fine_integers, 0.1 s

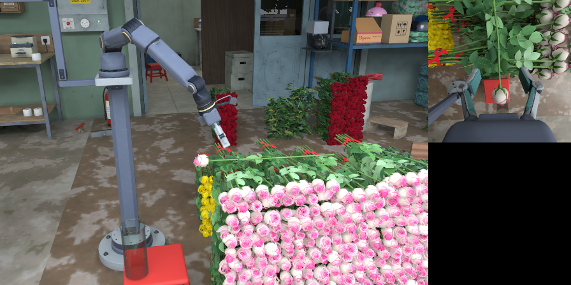R 573 385 819, 1 42 -91, 100 -2 0, 76. Camera 1821 104 1288, -92 18 -35, 20 98 -1
57311,38518,81929,-20060,-19596,-4448,7597

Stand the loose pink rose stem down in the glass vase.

57202,39326,80796,-20014,-19633,-4436,7598
